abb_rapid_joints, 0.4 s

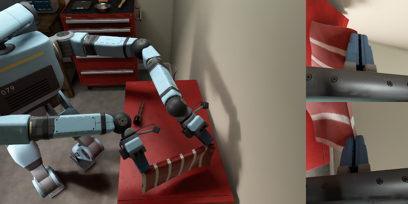R joints 102 -8 -113 56 -122 67 6, 810 89 170, 79 -17 -59, 55 -23 80, 2. L joints 94 32 -98 63 51 -47 -53, 911 329 175, 82 12 -56, 57 -28 77, 2. Torso joints 256. Camera 1067 -150 826, -48 53 -70, 74 67 0
T_ROB_R: MoveAbsJ [102.4,-8.0,-113.0,56.3,-121.7,67.2,6.0], vmax, fine, tool0;
T_ROB_R: g_MoveTo 2.1;
T_ROB_L: MoveAbsJ [93.9,32.3,-97.6,63.0,50.7,-47.4,-52.7], vmax, fine, tool0;
T_ROB_L: g_MoveTo 1.7;
Set_torso [256.2];

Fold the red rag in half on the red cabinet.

T_ROB_R: MoveAbsJ [102.4,-8.0,-113.1,56.4,-121.7,67.3,6.1], vmax, fine, tool0;
T_ROB_R: g_MoveTo 0.0;
T_ROB_L: MoveAbsJ [93.9,32.4,-97.6,63.0,50.5,-47.3,-52.5], vmax, fine, tool0;
T_ROB_L: g_MoveTo 0.0;
